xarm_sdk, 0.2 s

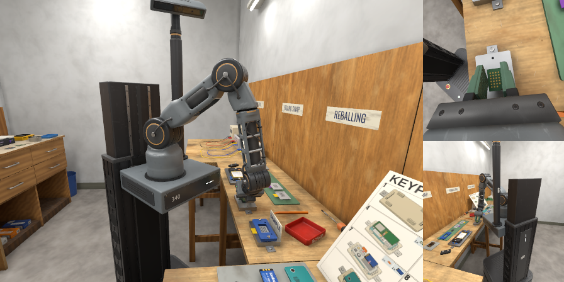R 286 222 42, -52 52 -68, 70 72 1, 26. Base. Camera 678 -438 434, -64 73 -22, 75 66 1
arm.set_servo_cartesian([286.4, 221.9, 41.7, 179.4, -47.5, 136.2])
arm.set_gripper_position(231)
base.move(0.0, 0.0, 0.0)

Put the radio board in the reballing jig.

arm.set_servo_cartesian([286.3, 221.9, 36.7, 179.4, -47.5, 135.9])
arm.set_gripper_position(216)
base.move(0.3, 0.0, 0.0)
